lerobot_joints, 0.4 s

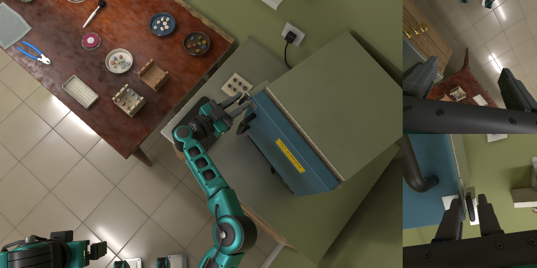R joints -63 147 44 74 -143 82 -71, 657 -450 1195, 52 -84 -14, 85 52 0, 27. L joints 141 8 -84 81 140 -106 84, 283 -27 1337, 0 0 -100, 0 100 0, 94. Torso joints 242. Camera 340 -304 2085, 25 -2 -97, -8 -100 0
{"right_j1.pos": -63.2, "right_j2.pos": 146.7, "right_j3.pos": 44.4, "right_j4.pos": 73.8, "right_j5.pos": -142.8, "right_j6.pos": 81.9, "right_j7.pos": -70.9, "right_grip.pos": 29, "left_j1.pos": 141.0, "left_j2.pos": 7.9, "left_j3.pos": -84.3, "left_j4.pos": 81.2, "left_j5.pos": 140.0, "left_j6.pos": -106.4, "left_j7.pos": 83.9, "left_grip.pos": 100, "t1.pos": 241.9}

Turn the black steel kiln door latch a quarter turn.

{"right_j1.pos": -61.6, "right_j2.pos": 146.5, "right_j3.pos": 47.0, "right_j4.pos": 80.9, "right_j5.pos": -142.8, "right_j6.pos": 88.8, "right_j7.pos": -70.1, "right_grip.pos": 48, "left_j1.pos": 141.0, "left_j2.pos": 7.8, "left_j3.pos": -84.3, "left_j4.pos": 81.1, "left_j5.pos": 140.0, "left_j6.pos": -106.5, "left_j7.pos": 83.9, "left_grip.pos": 100, "t1.pos": 241.4}
